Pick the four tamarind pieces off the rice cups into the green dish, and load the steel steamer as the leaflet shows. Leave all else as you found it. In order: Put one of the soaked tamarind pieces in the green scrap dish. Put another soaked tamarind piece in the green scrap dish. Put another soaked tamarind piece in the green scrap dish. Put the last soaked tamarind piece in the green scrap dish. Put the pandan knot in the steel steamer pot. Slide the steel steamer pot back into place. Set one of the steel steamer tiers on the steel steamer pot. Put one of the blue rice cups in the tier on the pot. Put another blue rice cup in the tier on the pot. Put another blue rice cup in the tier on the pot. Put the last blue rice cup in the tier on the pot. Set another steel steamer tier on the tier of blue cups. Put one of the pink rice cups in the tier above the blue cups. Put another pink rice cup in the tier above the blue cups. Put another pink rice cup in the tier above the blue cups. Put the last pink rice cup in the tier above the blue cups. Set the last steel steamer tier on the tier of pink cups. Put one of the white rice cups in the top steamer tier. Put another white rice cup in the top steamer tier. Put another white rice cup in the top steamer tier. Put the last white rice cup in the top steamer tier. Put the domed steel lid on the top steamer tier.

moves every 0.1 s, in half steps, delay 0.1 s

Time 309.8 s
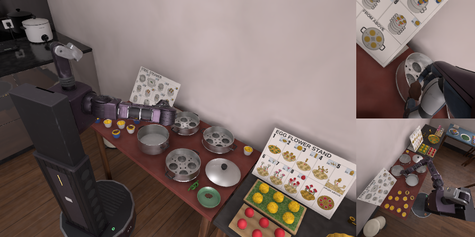C538 R500734546499600500564500577024t513514590i513564592m505537557r492534551l482534547e494663466

R592492451499538499500
R592492451500538500500
R594492449501538499500
R591492452500536497500
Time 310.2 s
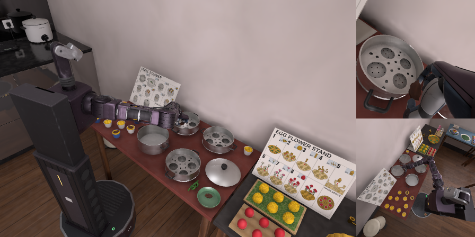C538 R518733537499600500581501559024t513514590i513564592m505537557r492534551l482534547e494662460

R591492452499536499500e503492505
R590494454499536499500
R588494455500536497500
R576502460499532499500
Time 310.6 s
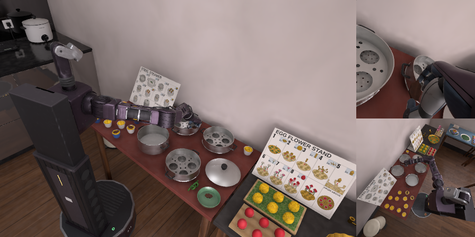C538 R540731526499600500595500532024t513514590i513564592m505537557r492534551l482534547e494661460

R559508470499526499500
R536510481500518497500
hold
R501500499
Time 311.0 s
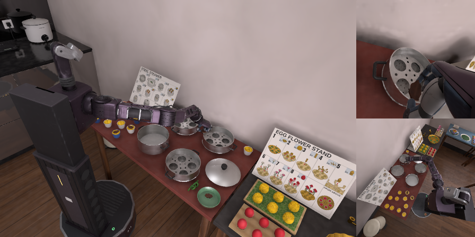C538 R554733520500600500599500513024t513514590i513564592m505537557r492534551l482534547e494662465

hold
hold
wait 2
R496498502
hold
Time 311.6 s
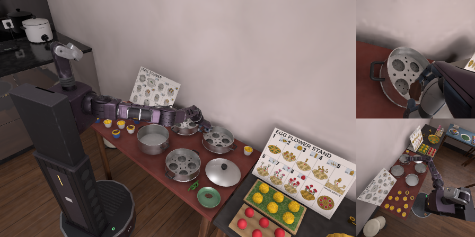C538 R554733519500600500599500513024t513514590i513564592m505537557r492534551l482534547e494663465

hold
hold
Rt501501500 B500500497
B500500487
B500500474
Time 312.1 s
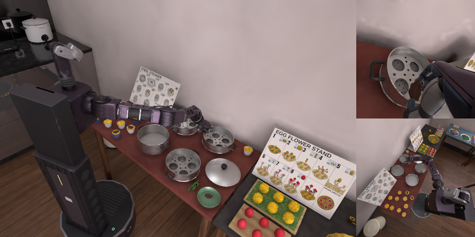C538 R554733519500600500599500512024t513514590i513564592m505537557r492534551l482534547e494663465

B500500460
B500499448
B499499437
B499499431
